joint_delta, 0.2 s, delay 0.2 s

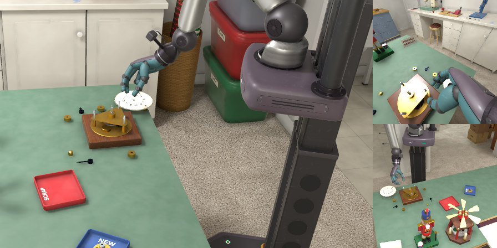R joints 39 54 16 124 -17 -34 42, 483 -81 121, 28 52 -80, 72 -67 -19, 31, tips 15 24 124, 23 70 126, 6 70 125, -10 40 66, -21 39 59. Torso joints 842. Base. Camera 260 1416 977, 2 -84 -54, -99 -9 11

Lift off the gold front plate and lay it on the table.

R124435311451670590218499t500500500i500500500m500500500l500500500
